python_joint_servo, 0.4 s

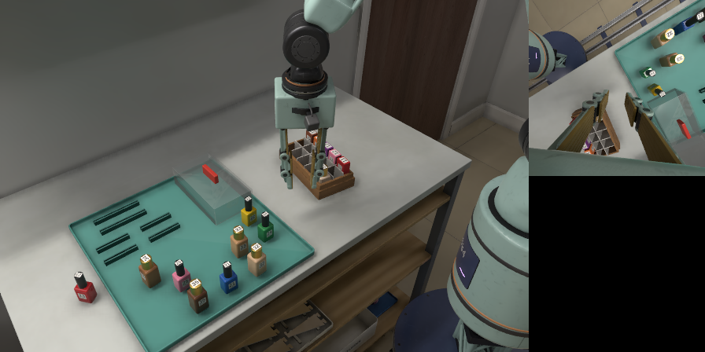R joints -1 19 130 -3 31 -94, 562 5 133, -1 -2 -100, 99 13 -1, 42. Torso joints 23. Base. Camera 528 831 827, 11 -76 -64, -99 -13 -2
arm.servo_j([-0.025, 0.330, 2.270, -0.046, 0.549, -1.637])
arm.gripper.move(0.042)
torso.move(0.023)
base.move(0.000, 0.000, 0.000)

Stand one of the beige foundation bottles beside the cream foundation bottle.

arm.servo_j([-0.187, 0.391, 2.157, -0.005, 0.592, -1.037])
